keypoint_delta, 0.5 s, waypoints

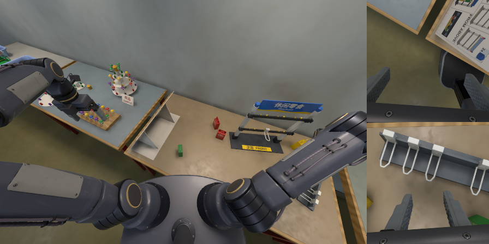R 731 695 220, 36 91 -21, -39 -6 -92, 45. L -411 429 327, 0 100 0, 100 0 0, 110. Base. Head 0 54. Camera 830, 0 81 58, 100 0 0

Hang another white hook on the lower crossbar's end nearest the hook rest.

R540548488524481451484489477 L500500500500500500500500500 B500500500 E500500
